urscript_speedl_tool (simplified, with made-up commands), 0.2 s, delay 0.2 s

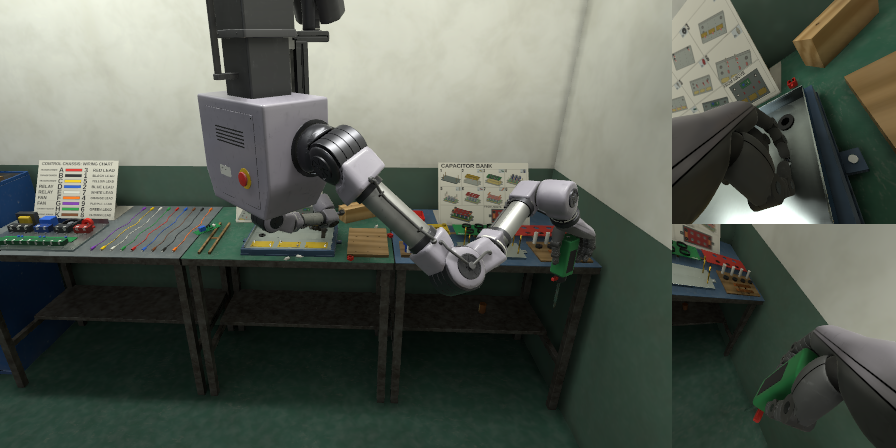R 592 536 991, 0 100 0, 86 0 51, 35, tips 16 21 124, 23 71 126, 5 71 125, -13 69 121, -32 65 109. L -69 794 1681, 0 100 4, 23 4 -97, 0, tips 15 -36 108, 21 -53 109, 5 -44 66, -12 -41 59, -27 -39 53. Base. Camera 1599, 0 40 92, 100 1 0

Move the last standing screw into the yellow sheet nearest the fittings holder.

right: speedl(in_tool([0.000, 0.000, 0.000, 0.00, 0.00, 0.00]), a=5)
right: rq_move(201)
right: set_thumb([0.000, 0.000, 0.000])
right: set_index([0.000, 0.000, 0.000])
right: set_middle([0.000, 0.000, 0.000])
right: set_ring([0.000, 0.000, 0.000])
right: set_little([0.000, 0.000, 0.000])
left: speedl(in_tool([0.004, -0.002, -0.039, 0.00, 0.00, 0.00]), a=5)
left: rq_move(255)
left: set_thumb([0.000, 0.000, 0.000])
left: set_index([0.000, 0.000, 0.000])
left: set_middle([0.000, -0.005, -0.006])
left: set_ring([0.000, 0.000, 0.000])
left: set_little([0.000, -0.005, -0.006])
set_base([0.000, 0.000, 0.00])
